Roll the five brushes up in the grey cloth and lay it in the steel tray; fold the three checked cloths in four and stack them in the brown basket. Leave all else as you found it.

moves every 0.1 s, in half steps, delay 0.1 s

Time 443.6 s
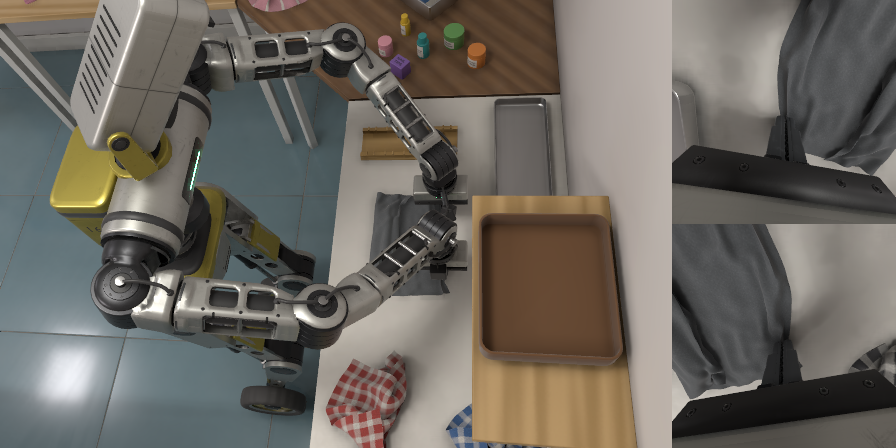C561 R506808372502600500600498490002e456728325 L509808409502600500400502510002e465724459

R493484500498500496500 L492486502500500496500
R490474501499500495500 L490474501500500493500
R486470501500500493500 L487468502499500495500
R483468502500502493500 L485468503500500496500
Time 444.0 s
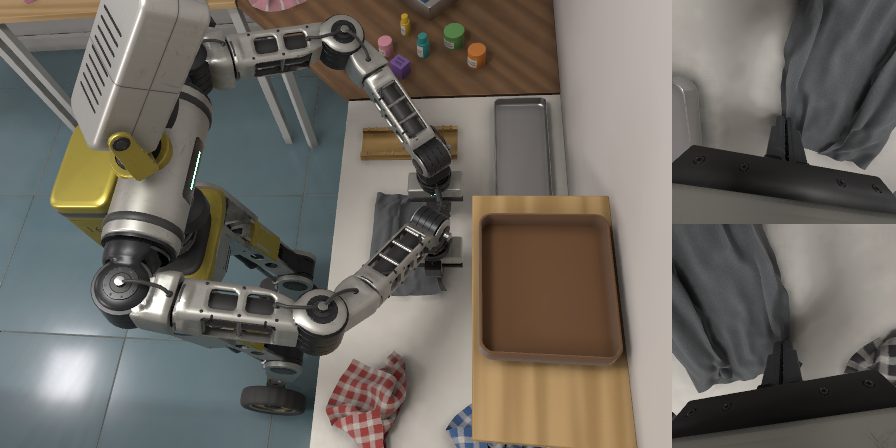C561 R504804372505600499599495491002e457726322 L507805409505600500401506510002e465722462

R480468502500500496500 L480468502500498496500
R477466503500500496500 L477466503499500495500
R476466502499500495500 L476466502499500495500
R476466502500500493500 L476466502500500493500
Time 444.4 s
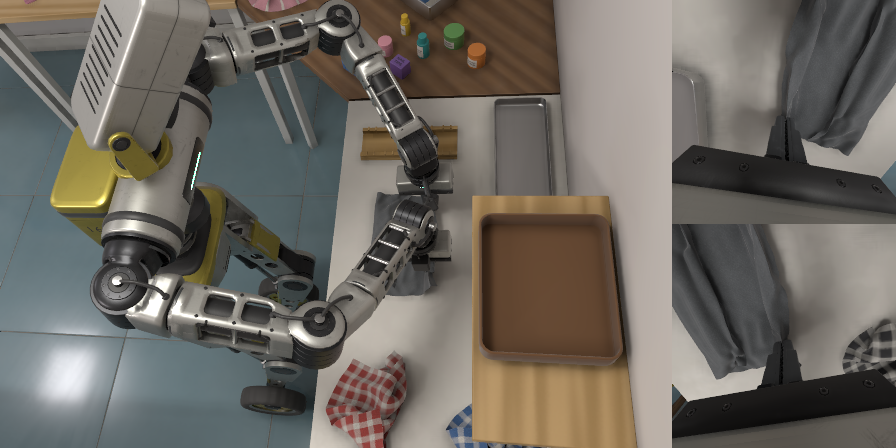C561 R499797373510600499599490490002e457722315 L503797410510600499401510510002e464718468

R473470503499500495500 L473470503
R472472504499500495500 L472472504500500496500
R468476502500500496500e500478484 L468476502499500495500
R466480503501500494500 L466480503500500493500e491480523
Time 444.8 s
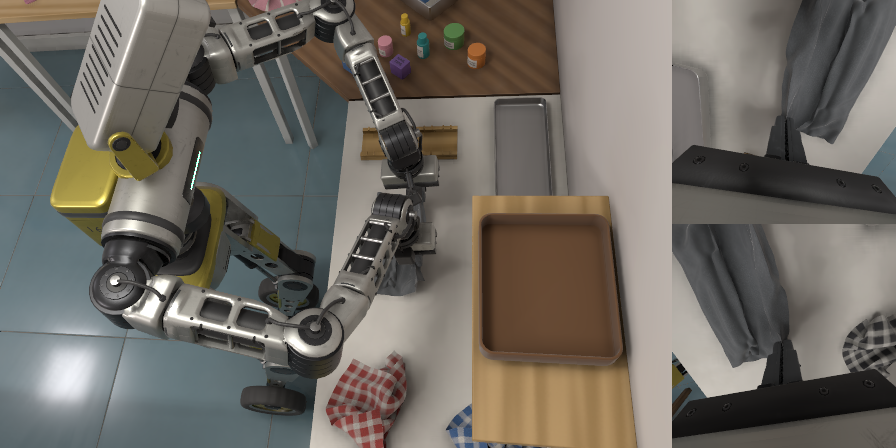C561 R493790373515599498598485490002e457718311 L497790411514599499401514509002e462714473

R465480505499500495500 L463480504500500493500
R463482504499500495500 L463482504499500495500
R463486504499500495500 L463486504500500496500
R461492503499500495500 L461490503500500496500
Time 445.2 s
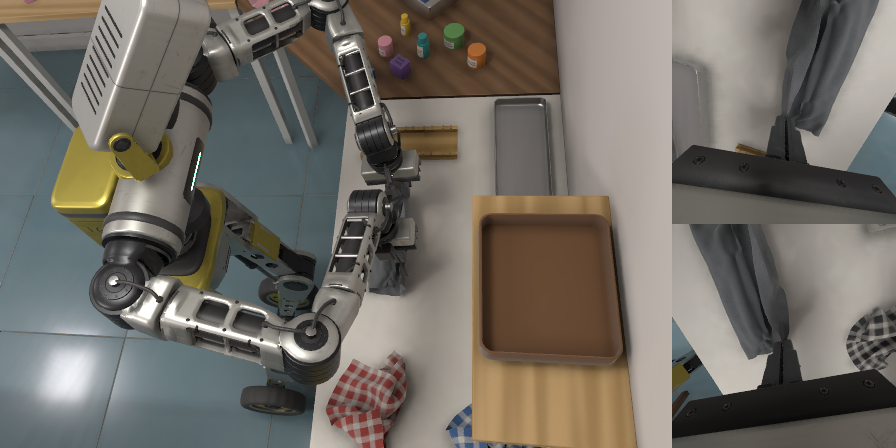C561 R484786374520598498598480490002e457714307 L488786411519598498402520509002e459711479

R461496503500500493500 L461496503500500493500
R460500505500500493500 L460502505500500493500
R460504505499500495500 L460506505499500495500
R460508505499500495500 L461508503499500495500
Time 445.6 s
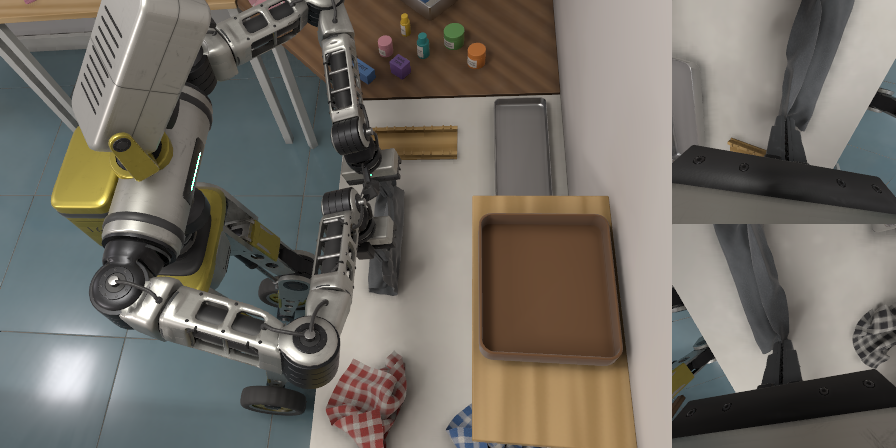C561 R477785375524597497596476490002e456714307 L480786412524597498403524509002e458711481

R463512504499500495500 L463510504500500493500
R466514503499500495500 L466512503501500494500
R470516503500500493500 L471518502500500496500
R475520504500500493500 L476522502499500495500
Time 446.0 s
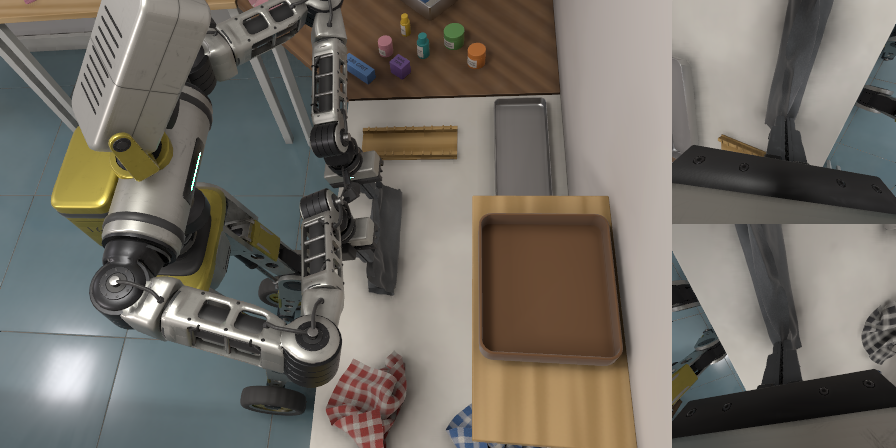C561 R469788376528596497595471491002e456716308 L472788413528596498405528509002e456714483

R476522502500500496500 L475522504499500495500
R476524502500500496500 L477522503500500493500
R480522502499500495500e501510510 L478522501
R482522503499500495500 L481522501500500496500
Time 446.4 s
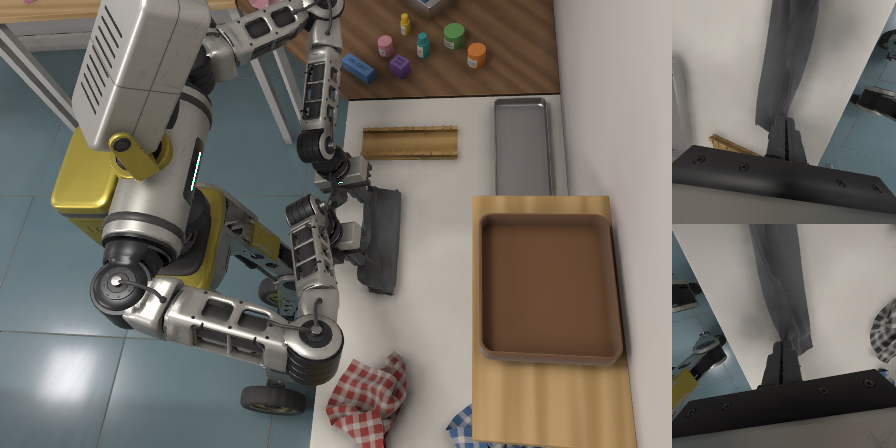C561 R463793376533594496594467491002e456720310 L467793413533594497406533509002e455719483

R485522503 L485522503
R487524499499498497500 L487524502499500497500
R490524501 L490524501499500497500
R490522501501500498500 L488522500499500497500
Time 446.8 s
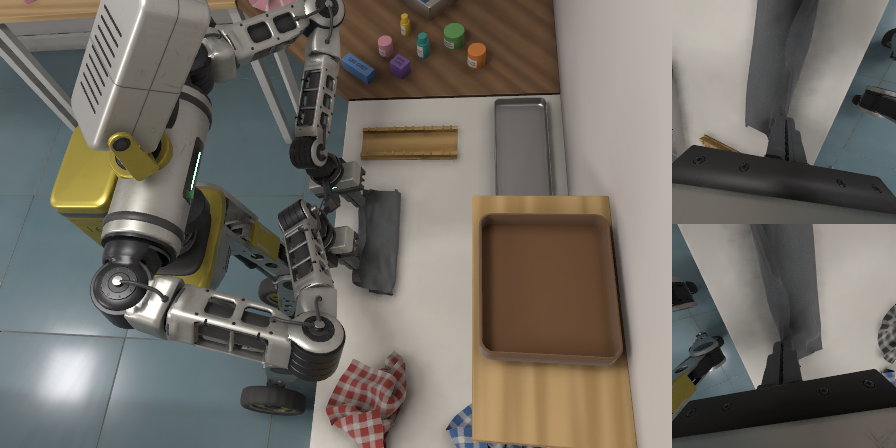C561 R460798376535594496593465491002e456723311 L464798414535594497407535509002e454722483

R490522501 L490522501499500497500
R491520499499500497500 L490520501499500497500
R493516500499500497500 L493514500e501506494
R496510500 L497510501
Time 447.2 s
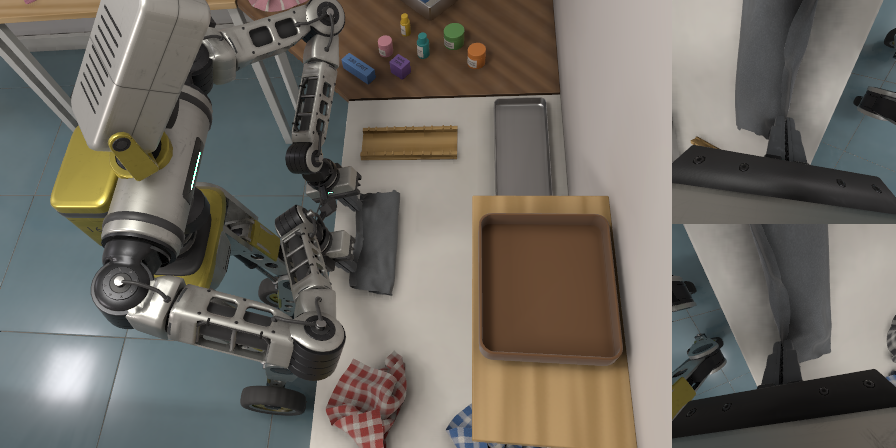C561 R458802376536593496593463491002e455727313 L462802414536593496407537509002e454725482

L500506500
hold
hold
hold
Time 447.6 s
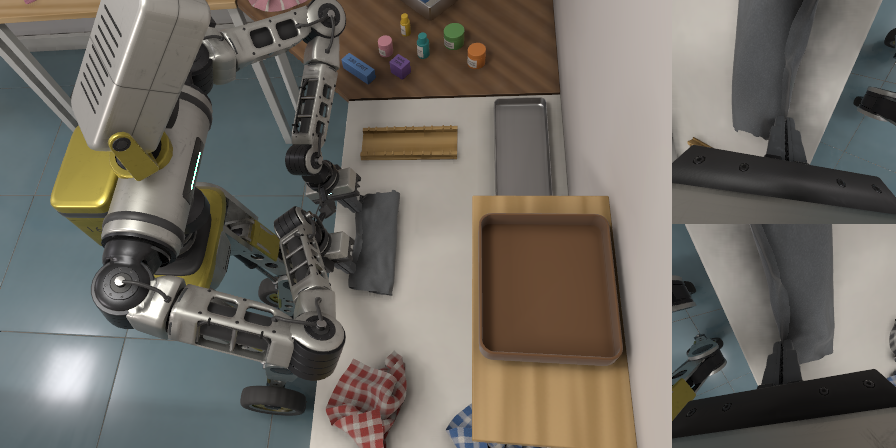C561 R458803376537593496593463491002e455728313 L461803414536593496407537509002e454726482

hold
R499502502 L500500500501500498500
R499504502 L497502501
R497506501499500497500 L496506500
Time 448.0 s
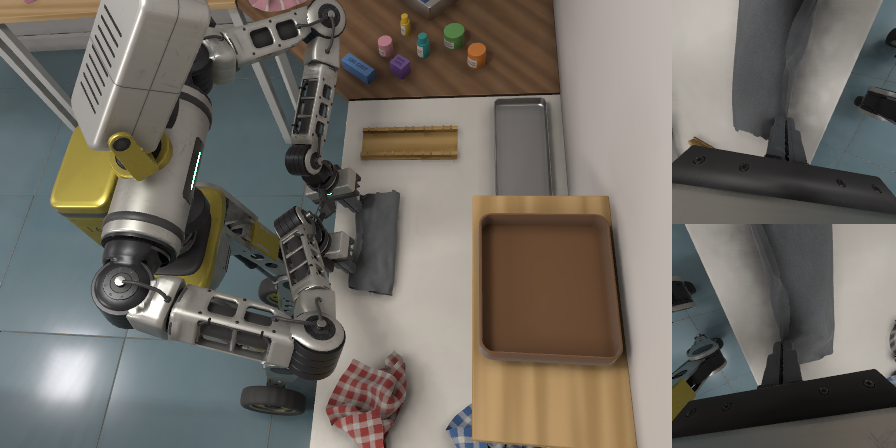C561 R458804377537593496593463491002e455728313 L461804414537593497408537509002e454726482

R496508500 L497508501
R495508501 L497508501
R496508500 L496508500
R496508500 L496506500499500497500
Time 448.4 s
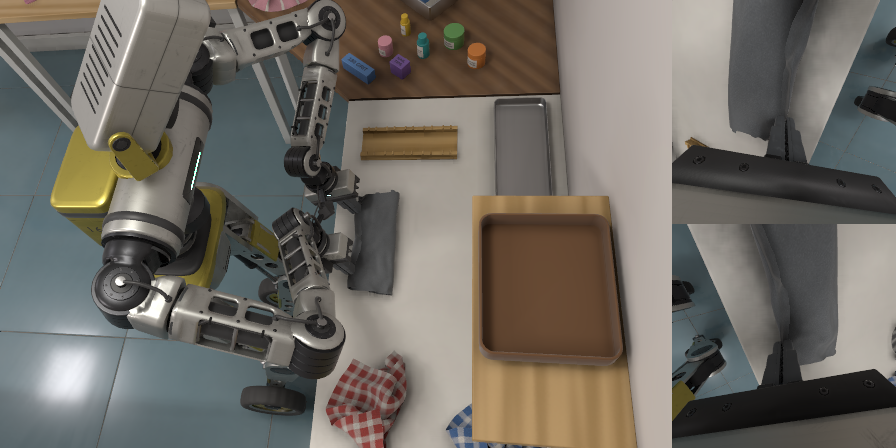C561 R457805377538593496592462491002e455729314 L461805414537593497408537509002e454727481

hold
R499502502 L499502502
hold
R500500500
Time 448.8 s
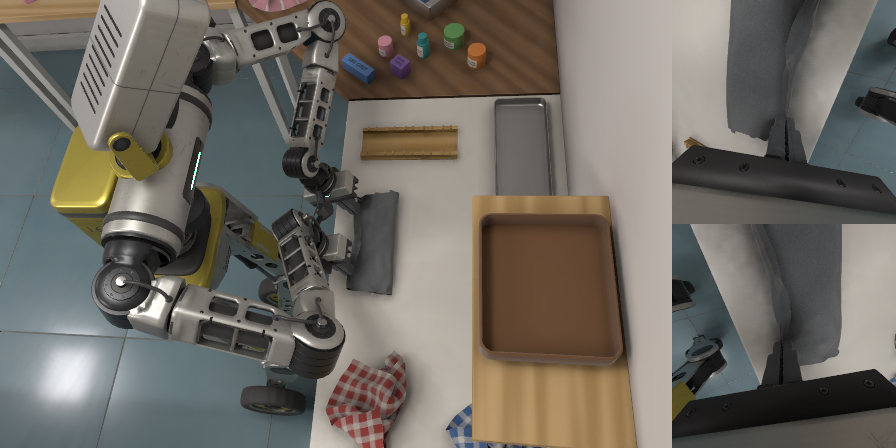C561 R457806377538593496592462491002e454730314 L460806414538592497408538509002e453728481

hold
R500500500500500500510 L500500500500500500510
R498500499501500503507 L498500499501502503507
R496500500501500505511 L494500499500502507515
R490500501502500508500 L488500500501500510500
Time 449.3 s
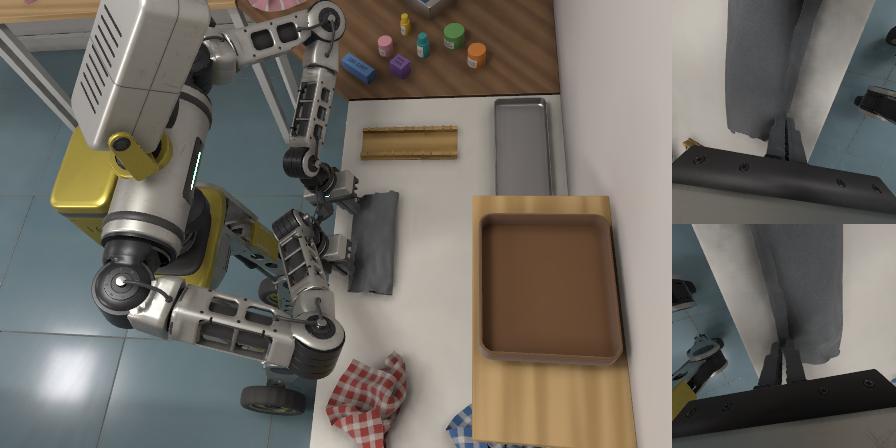C561 R456806377536593496593463491007e454730314 L460806414536593497407537510002e454728481

R483500502502500513504 L484502500502500513500
R480502502503500515500 L481502501501500514500
R478504501503500515500 L480502502501500514500
R478502501501500514500 L480502502503500515500
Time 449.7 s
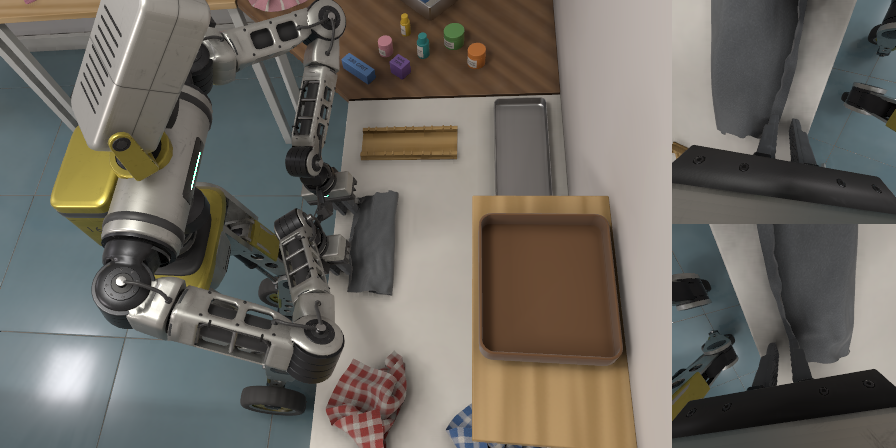C561 R453806377527596498596473490017e454730312 L456806414527596497404527510017e454727481

R480498502500500516500e502494497 L480498502502500517500
R483488502502500517500e503486495 L483488502500500516500
R486478501503500515500 L486478501501500514500
R489470498501500514500 L488470500501496514500
